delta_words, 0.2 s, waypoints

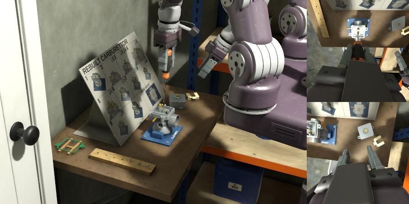R 207 676 1489, -49 87 6, 13 1 99, 51. L 59 579 1316, -1 100 -1, 55 1 83, 33. Base. Camera 852, 1 48 88, 100 -3 0

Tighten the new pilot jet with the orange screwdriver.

R right 0 L down 1 cw 2 tipright 1 close 10 B500500500
